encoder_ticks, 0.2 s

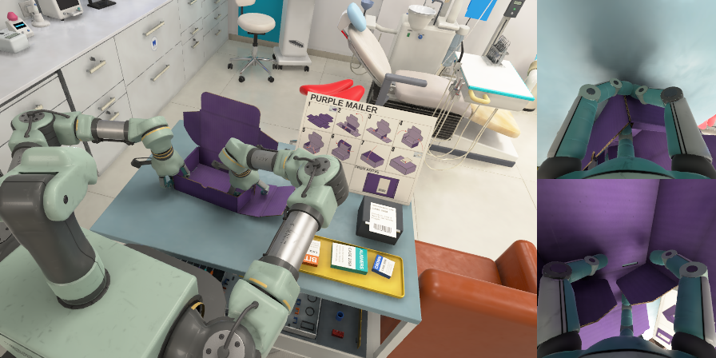R joints 103 10 -115 89 -125 74 -87, 603 -5 29, 43 2 -90, 80 -47 37, 74, tips 0 -38 144, 40 22 147, -45 26 145. L joints 90 45 -91 111 -133 100 96, 516 213 30, 21 -1 -98, 49 87 10, 5, tips 0 11 142, 9 7 138, -7 -7 142. Torso joints 329. Base. Camera -110 -294 809, 69 22 -69, 37 -92 9
3216,2161,743,3065,631,2887,1061,74,0,-38,144,40,22,147,-45,26,145,3067,2562,1008,3306,535,3184,3136,5,0,11,142,9,7,138,-7,-7,142,329,0,0,2048

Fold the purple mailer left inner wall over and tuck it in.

3210,2159,740,3064,630,2886,1064,93,0,-61,146,41,23,147,-49,29,145,3063,2558,1005,3302,534,3183,3136,12,1,-9,129,-13,7,126,4,18,129,329,0,0,2048
